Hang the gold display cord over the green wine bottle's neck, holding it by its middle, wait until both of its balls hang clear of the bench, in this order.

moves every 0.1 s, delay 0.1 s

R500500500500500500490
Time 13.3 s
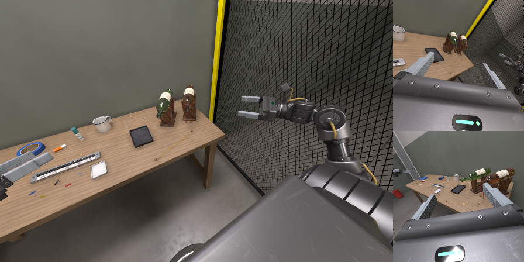C542 R542575374406508533533498594110e623607304 L393572305533515593591467474110e362609205

R493507501501500496500
R481518502502499489481
R469527502503499484500
R462533503504499483486
R459535503504498483500
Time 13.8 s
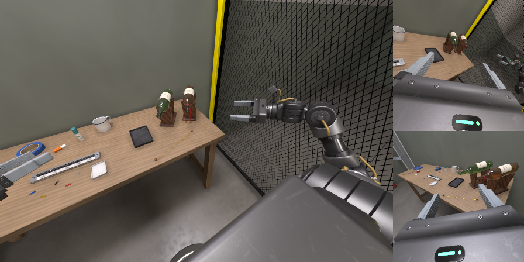C542 R533583375408522533531490594084e623604308 L393572305533515593591467474110e362609205

R458536502504498483491
R458536502504499483500
R458536502504499483490e482484538
R458536502504499482500e472492542
R459535503504499482490e460504542
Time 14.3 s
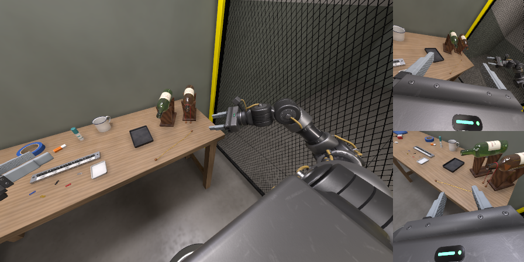C542 R512601376417546533523475594061e619595323 L393572305533515593591467474110e362609205

R459536503504499483500
R459536504504498483491
R459536504504498482500e446503537
R460535505504498482500e449492536
R463536506504499483500e451487532
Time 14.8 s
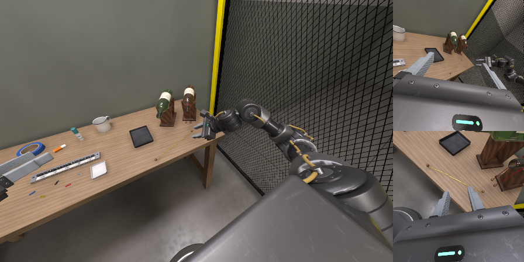C543 R491620378434566535510462592042e594599342 L393572305533515593591467474110e362609205

R465537506503499483500e450486529
R469535507503499483500e451482526
R475529507504499483497e452480522
R485519505503499487500e464485514
R494508502502500493500e481493507
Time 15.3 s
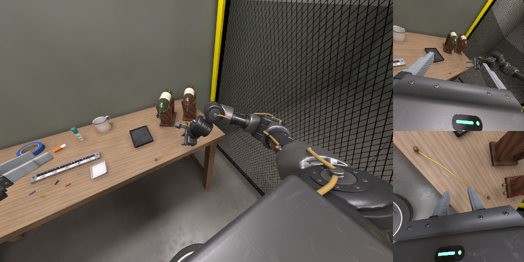C543 R476637381454580539496455589042e570591356 L393572305533515593591467474110e362609205

hold
R501500499500500500500
R500500500
hold
hold
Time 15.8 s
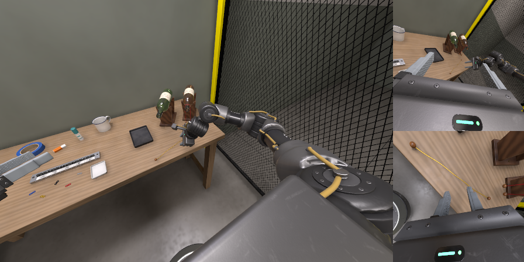C543 R475638382457581539494454589039e565589358 L393572305533515593591467474110e362609205

hold
hold
R500501500500499499497
R496505504498495495500e491490505
R491509509496491491500e481482509
R487512512495488488496e471480510
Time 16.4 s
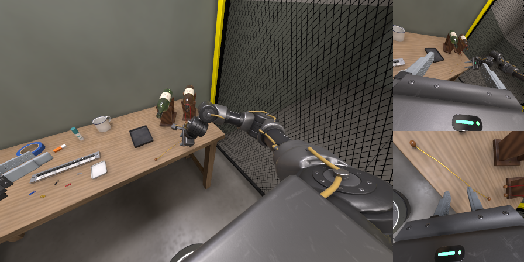C542 R474639382458583537491455589038e563588358 L393572305533515593591467474110e362609205

R486515513495487488495e468480509
R487516513495488488500
R488517512495488488497e462485504
R489518509495488488500e461485502
R491517508495487488500e458482501
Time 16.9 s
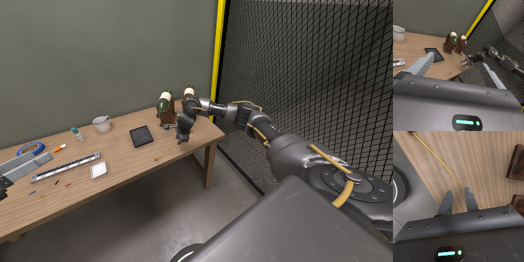C543 R468647388471593522464468588028e547580362 L393572305533515593591467474110e362609205

R493516506495488488500e458483498
R495515505495488488500e455483495
R497514503496488488500e454485492
R499511502496488488497e454488488
R499508501497492492500e467493489
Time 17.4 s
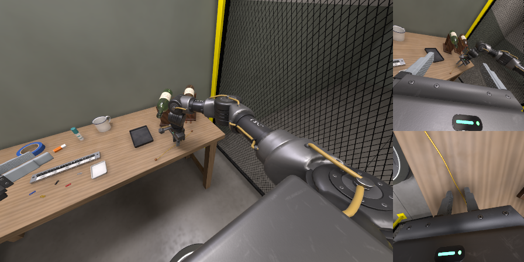C543 R464656391488599509440486579028e525571360 L393572305533515593591467474110e362609205

R499505501499496496500e480497494
R501503501
hold
R501502501500500500500
hold
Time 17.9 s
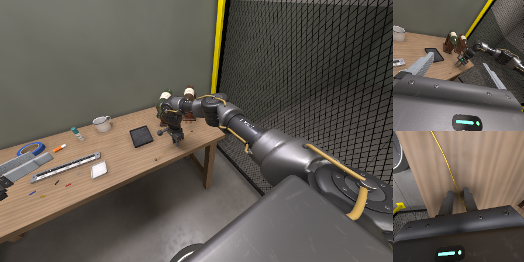C542 R464658392495600505433493574025e515569357 L393572305533515593591467474110e362609205

hold
hold
hold
R501502500500500500475
hold
hold
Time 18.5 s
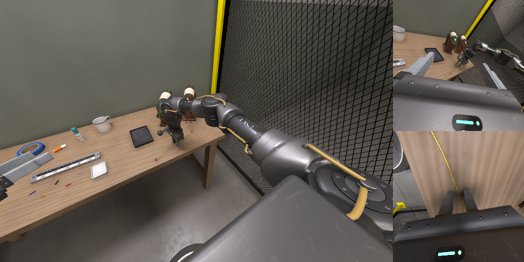C542 R464658392495600505433493574024e515569357 L393572305533515593591467474110e362609205

hold
hold
hold
hold
hold
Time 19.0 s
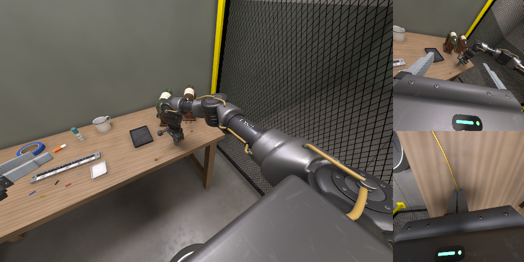C542 R464658392496600505433493574001e515569357 L393572305533515593591467474110e362609205

hold
R499494500504502503500
R497486499507503505500
R495477500509504507500
R491473500509504507500
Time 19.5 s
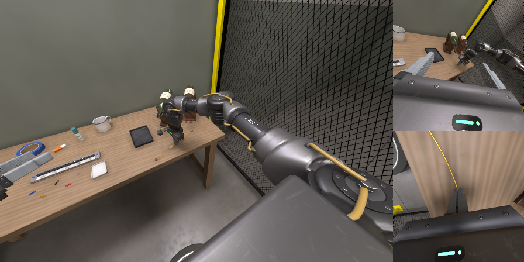C543 R464656392492599510435488575001e521568359 L393572305533515593591467474110e363609205

R487471501509505507500
R484469502509505506500
R482467505509504506500
R480465507509504506500
R479462508509504507500
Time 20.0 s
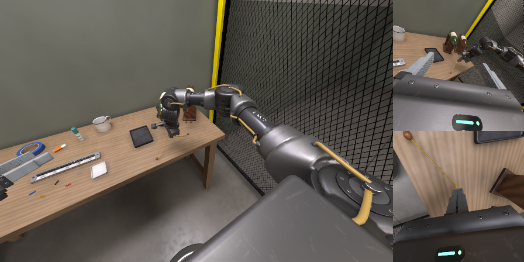C542 R456639393481594528444466576001e527562362 L393572305533515593591467474110e363609205

R480461507509504507500
R483462507510504507500
R486465507510504506500
R490468506508504506500
R493470506507504505500
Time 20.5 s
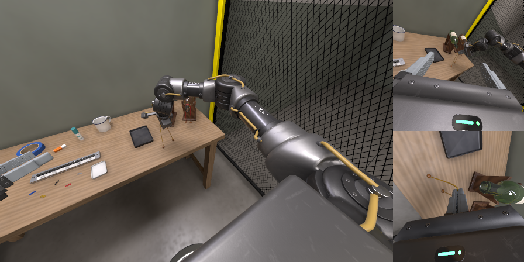C542 R447620397474585545455448572001e525553362 L393572305533515593591467474110e363609205

R496474505504502503500
R497478503
R498483502
R499487501
R500492501
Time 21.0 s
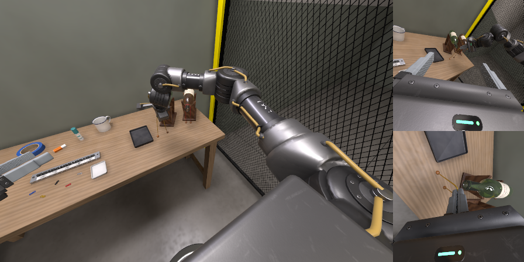C542 R445608399471582549459443571001e525547361 L393572305533515593591467474110e362609205

hold
hold
R500500500
hold
hold
